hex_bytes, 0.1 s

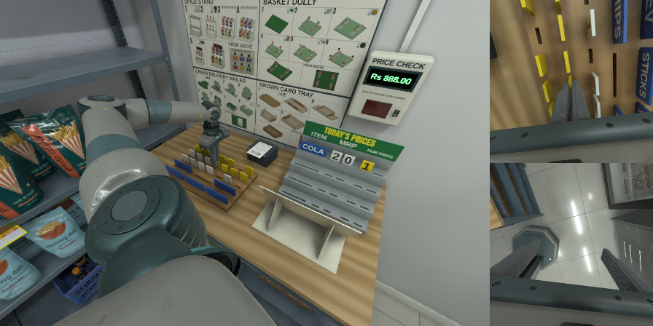R 552 288 -196, 0 100 0, 54 0 -84, 128. L -137 590 688, 0 100 0, -54 0 -84, 5. Base. Head 57 41. Camera 639, 0 65 76, 100 0 0

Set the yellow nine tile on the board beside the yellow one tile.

80080080080080080000080B7FA737800800800FFF800800800800800
